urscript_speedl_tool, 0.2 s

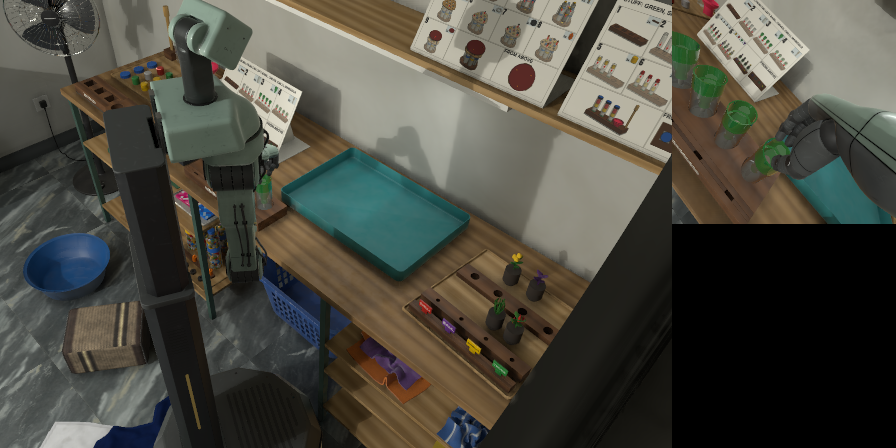R -204 1231 1571, 4 99 10, 42 -11 90, 26, tips 19 34 149, 31 78 150, 8 80 150, -14 50 72. Base. Camera 1400, 2 68 74, 100 -3 0

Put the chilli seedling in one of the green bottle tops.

speedl(in_tool([0.000, 0.000, 0.000, 0.00, 0.00, 0.00]), a=5)
rq_move(196)
set_thumb([0.000, 0.000, 0.000])
set_index([0.000, 0.000, 0.000])
set_middle([0.000, 0.000, 0.000])
set_ring([0.000, -0.008, 0.021])
set_base([0.000, 0.000, 0.00])
